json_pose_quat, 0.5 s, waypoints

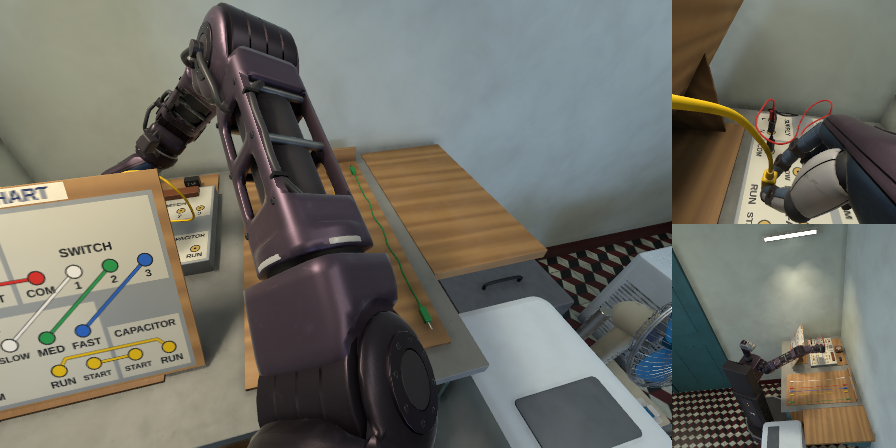R 505 -421 133, 1 54 -84, 100 7 6, 2, tips 15 28 104, 19 47 106, 6 38 53, -8 36 47, -18 35 42. Base. Head -80 42. Camera 66 -86 485, 13 -73 -67, -98 -17 0
{"arm": {"position": [0.505, -0.421, 0.133], "rotation": [0.188, -0.647, -0.708, -0.211], "gripper": 0.002, "thumb": [0.015, 0.028, 0.104], "index": [0.019, 0.047, 0.106], "middle": [0.006, 0.038, 0.053], "ring": [-0.008, 0.036, 0.047], "little": [-0.018, 0.035, 0.042]}, "base": [0.000, 0.000, 0.000], "head": [-1.396, 0.734]}

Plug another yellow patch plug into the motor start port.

{"arm": {"position": [0.517, -0.423, 0.088], "rotation": [0.214, -0.662, -0.685, -0.217], "gripper": 0.000, "thumb": [0.019, 0.043, 0.099], "index": [0.016, 0.031, 0.099]}}
